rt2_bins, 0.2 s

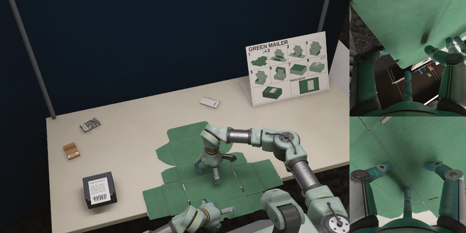R 584 -62 17, 0 1 -100, -43 90 1, 81, tips 0 -49 146, 43 23 146, -41 23 146. L 388 -17 19, 31 -65 -69, 94 32 13, 81, tips 0 49 147, 42 -24 147, -41 -24 147. Base. Camera -369 395 1409, 67 -22 -70, -35 -94 -4

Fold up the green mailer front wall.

0 128 128 128 128 128 128 109 128 128 128 128 128 128 128 128 128 136 125 149 132 130 133 110 128 128 128 128 128 128 128 128 128 128 128 128
